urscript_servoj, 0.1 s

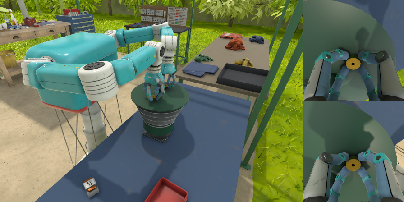R joints 94 35 -71 96 98 -93 -89, 429 -56 268, 0 0 -100, -98 19 0, 29, tips 0 -21 123, 21 0 122, 0 21 122, -21 0 123. L joints 98 37 -76 91 -79 89 153, 457 70 270, 0 0 -100, 19 98 0, 30, tips 0 22 122, 22 0 122, 0 -21 122, -21 0 123. Torso joints 442. Base. Camera 629 -704 679, -26 80 -54, 95 31 1
servoj([1.6491, 0.6137, -1.2367, 1.6739, 1.7124, -1.6217, -1.5487]) # right
rq_move(197) # right
set_thumb([0.000, -0.021, 0.123]) # right
set_index([0.021, 0.000, 0.122]) # right
set_middle([0.000, 0.021, 0.122]) # right
set_ring([-0.021, 0.000, 0.123]) # right
servoj([1.7041, 0.6491, -1.3313, 1.5854, -1.3713, 1.5566, 2.6627]) # left
rq_move(195) # left
set_thumb([0.000, 0.022, 0.122]) # left
set_index([0.022, 0.000, 0.122]) # left
set_middle([0.000, -0.021, 0.122]) # left
set_ring([-0.021, 0.000, 0.123]) # left
set_torso([0.442])
set_base([0.000, 0.000, 0.0000])

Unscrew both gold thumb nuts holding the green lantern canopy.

servoj([1.6566, 0.6191, -1.2475, 1.6807, 1.7140, -1.6131, -1.1189]) # right
rq_move(188) # right
set_thumb([0.000, -0.023, 0.122]) # right
set_index([0.023, 0.000, 0.122]) # right
set_middle([0.000, 0.022, 0.122]) # right
set_ring([-0.024, 0.000, 0.123]) # right
servoj([1.6861, 0.6438, -1.3058, 1.5841, -1.3879, 1.5770, 2.2473]) # left
rq_move(189) # left
set_thumb([0.000, 0.023, 0.122]) # left
set_index([0.024, 0.000, 0.123]) # left
set_middle([0.000, -0.023, 0.122]) # left
set_ring([-0.024, 0.000, 0.123]) # left
